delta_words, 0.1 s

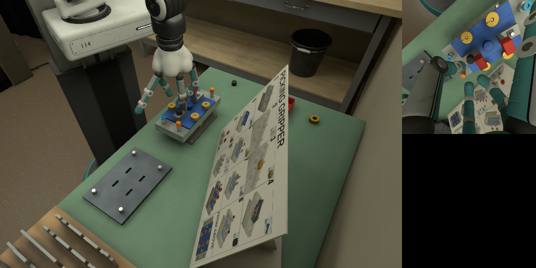R -76 481 597, 0 100 0, 86 0 -52, 29, tips 0 -23 147, 111 -36 131, 14 18 147, -13 18 146, -113 -37 129. Base. Camera 636, -1 73 68, 100 2 0

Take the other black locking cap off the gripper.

R down 3 tipaway 0 open 1t500500499i502499498m500501499r500500499l501501501
